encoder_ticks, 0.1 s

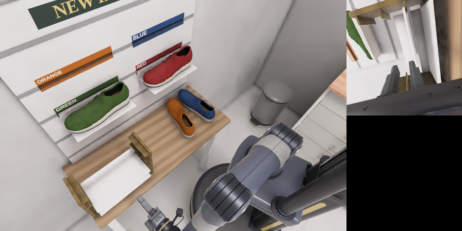R joints -72 77 75 88 -89 60, 422 400 124, 96 -27 1, 0 -4 -100, 22. Torso joints 483. Base. Camera 224 550 1006, 27 -52 -81, -86 -51 4
1227,2919,2901,3044,1030,2728,22,483,0,0,2048

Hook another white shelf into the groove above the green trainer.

1223,2935,2866,3062,1031,2723,22,483,0,0,2048
